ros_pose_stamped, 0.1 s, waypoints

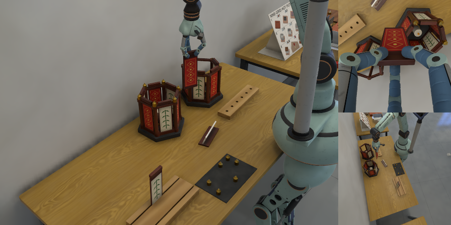R 433 201 414, 5 -3 -100, 86 51 3, 21, tips 0 -20 147, 19 11 148, -11 7 147. Base. Camera -390 1222 1069, 55 -59 -59, -75 -66 -4
pose: {position: {x: 0.4331, y: 0.2014, z: 0.4142}, orientation: {x: 0.494, y: 0.869, z: 0.000, w: 0.032}}
gripper: {position: 0.0209}
thumb: {thumb_x: 0.0000, thumb_y: -0.0205, thumb_z: 0.1467}
index: {index_x: 0.0187, index_y: 0.0106, index_z: 0.1477}
middle: {middle_x: -0.0113, middle_y: 0.0073, middle_z: 0.1467}
base: {forward: 0.0000, left: 0.0000, turn_left: 0.000}

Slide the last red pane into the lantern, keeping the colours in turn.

pose: {position: {x: 0.4712, y: 0.1282, z: 0.4142}, orientation: {x: 0.543, y: 0.839, z: -0.003, w: 0.030}}
gripper: {position: 0.0068}
thumb: {thumb_x: 0.0000, thumb_y: -0.0177, thumb_z: 0.1457}
index: {index_x: 0.0147, index_y: 0.0113, index_z: 0.1468}
middle: {middle_x: -0.0033, middle_y: 0.0021, middle_z: 0.1425}
base: {forward: -0.0003, left: 0.0004, turn_left: 0.000}
